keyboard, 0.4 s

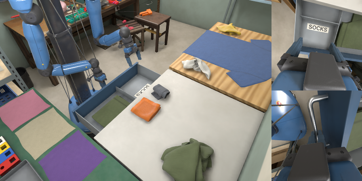R -282 992 991, 21 96 -17, 74 -27 -61, 12. L -30 797 1066, 29 93 -24, -64 0 -77, 94. Base. Camera 1047, -2 72 69, 100 3 0

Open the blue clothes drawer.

R> a8 w7 i1 j1 x12
